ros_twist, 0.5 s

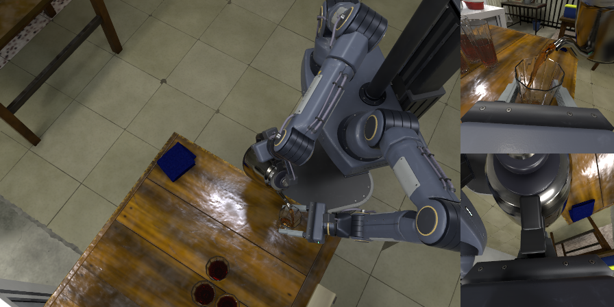R 397 145 1017, 10 -45 -89, 98 21 0, 17. L 368 330 853, 84 -39 -38, -42 -91 -1, 63. Camera 597 536 1968, -10 -38 -92, -97 23 1

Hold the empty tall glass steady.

right_twist: {linear: {x: 0.000, y: 0.003, z: 0.010}, angular: {x: -0.04, y: -0.01, z: 0.00}}
right_gripper: {position: 0.000}
left_twist: {linear: {x: 0.000, y: 0.000, z: 0.000}, angular: {x: 0.00, y: 0.00, z: 0.00}}
left_gripper: {position: 0.060}
